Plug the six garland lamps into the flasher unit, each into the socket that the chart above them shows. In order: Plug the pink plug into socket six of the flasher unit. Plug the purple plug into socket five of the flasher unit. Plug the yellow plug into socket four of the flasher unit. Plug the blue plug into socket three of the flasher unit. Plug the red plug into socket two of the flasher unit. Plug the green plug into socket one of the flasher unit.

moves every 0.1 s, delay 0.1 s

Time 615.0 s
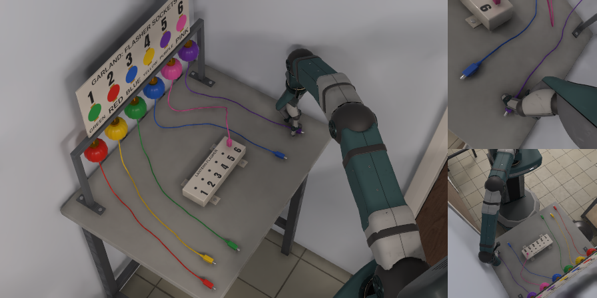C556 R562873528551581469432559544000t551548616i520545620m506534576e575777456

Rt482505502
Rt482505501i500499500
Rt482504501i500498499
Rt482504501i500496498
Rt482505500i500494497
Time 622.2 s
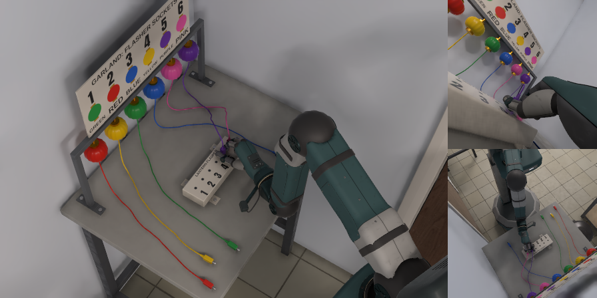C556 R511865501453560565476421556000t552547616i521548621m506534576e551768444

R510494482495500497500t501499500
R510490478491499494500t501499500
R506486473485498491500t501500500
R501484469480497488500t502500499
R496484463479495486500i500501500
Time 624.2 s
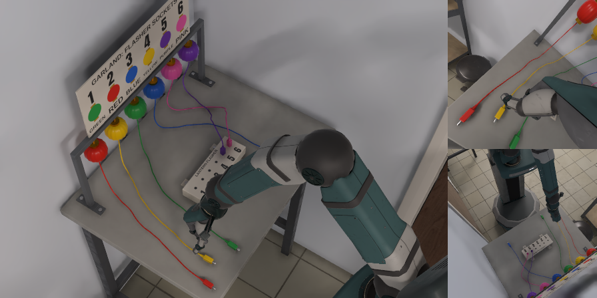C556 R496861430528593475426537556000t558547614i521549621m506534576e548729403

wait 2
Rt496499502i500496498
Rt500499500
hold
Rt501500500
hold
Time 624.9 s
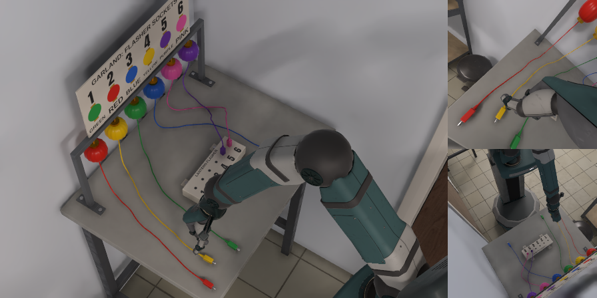C556 R496861430528593475426537556000t557546615i521546619m506534576e548729403

Rt500501500
Rt501500500
Rt500499500
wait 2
R504507498497500496500t500501500
R508515495494501491500t500501500
R507521495492501487500
R505522497491501486500
R503519499493501489500
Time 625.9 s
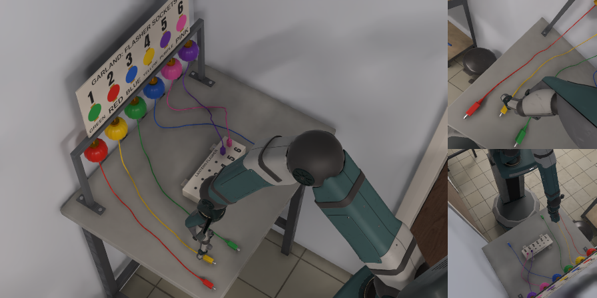C556 R498866428538587468431549554000t557547615i521546619m506534576e543733406

R502515500496500494500
R501511499
R500508500500500499500
R500504500
hold
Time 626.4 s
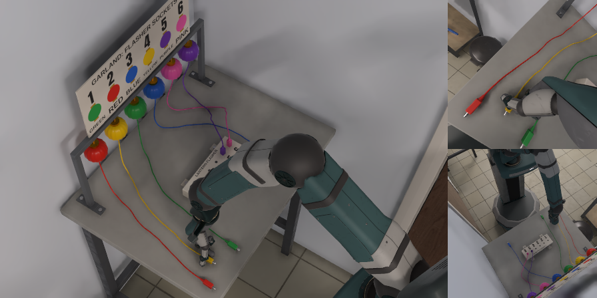C556 R499873428547580462438560550000t557547615i521546619m506534576e538741409

R501500500500500500500
Ri500500501
R500500500t488503502
Rt481505503
Rt481505502
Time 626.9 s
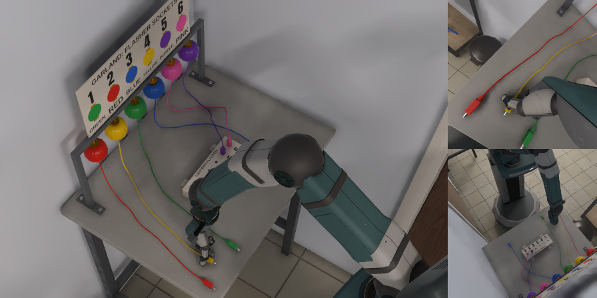C556 R499873428547580462438560550000t551548616i521545620m506534576e537741409

Rt481505502
Rt481504501i499500499
Rt481503501i499499498
Rt481503501i500500498
Rt482507499i501498498
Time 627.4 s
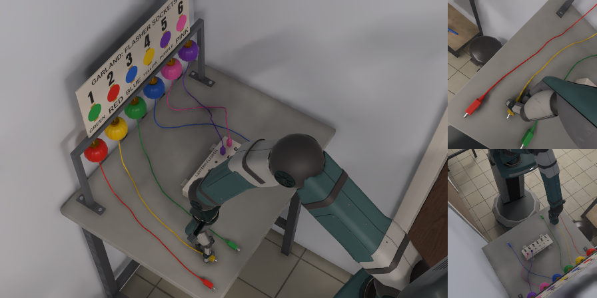C556 R499873427547580462438560550000t542547619i520547620m506534576e538741409

Rt483512496i501496497
Rt484515494i500494497
hold
hold
R501494502500501500500
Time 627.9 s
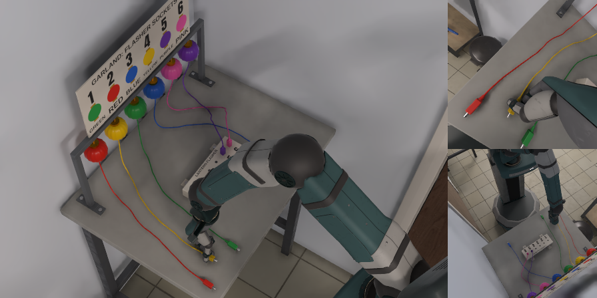C556 R499873427547580462438560550000t541550617i520547620m506534576e538741409

R502486505500501501500
R504477510503503506500
R507472516507505511500
R511469526511507516500
R513470535514509519500
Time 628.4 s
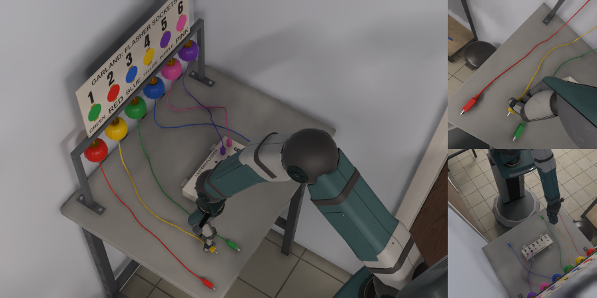C556 R501865432539585465435552556000t541552616i519549620m506534576e545734407

R515473542515510519500
R516477546516511519500
R516481548517511518500
R515485550518510518500
R513490549520509517500
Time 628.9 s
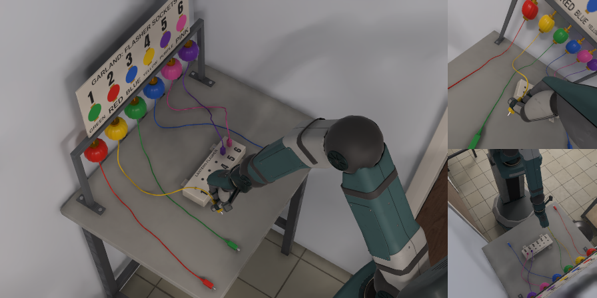C556 R506852453502599487437512577000t541552616i519549620m506534576e561723406

R511494548520508517500
R508499545521507516500
R506503541522506516500
R503507536522505516500
R501510531522504516500
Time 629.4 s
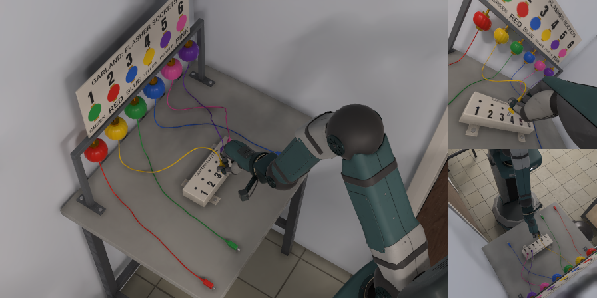C556 R510848478473593524451465580000t541552616i519549620m506534576e561728417

R498514525523503516500
R497517519523502516500
R495518513520501513500
R495517508515500510500
R494516506508500506500
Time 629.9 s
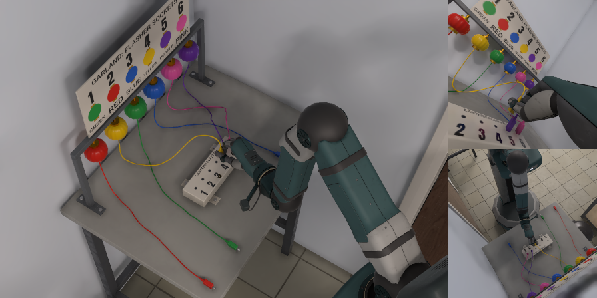C556 R508854492452565559470425559000t541552616i519549620m506534576e551756437

R494515505
R496509503
hold
R500501499500500500500
hold
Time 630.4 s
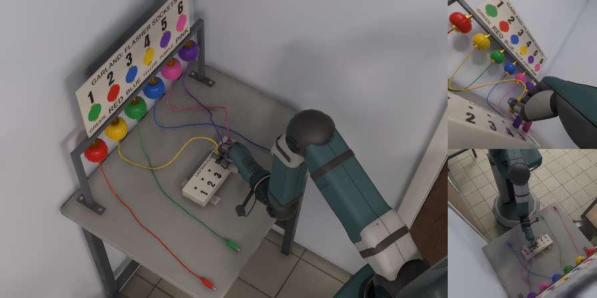C556 R506859494450561561473421556000t541552616i519549620m506534576e549762439

hold
R499502499502500497500
R498504498503499495500
R498506499
R499507500501500499500
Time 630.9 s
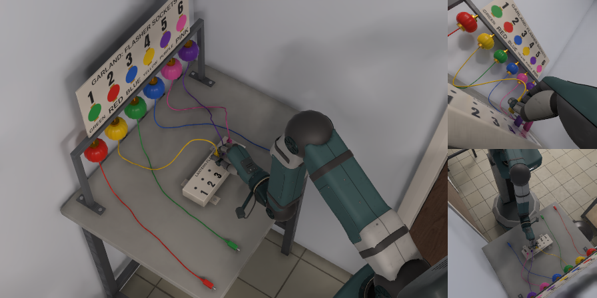C556 R505860493452561562469421554000t541552616i519549620m506534576e548762439

R500508500
R500508500
R500509500
R500511500
R499512501
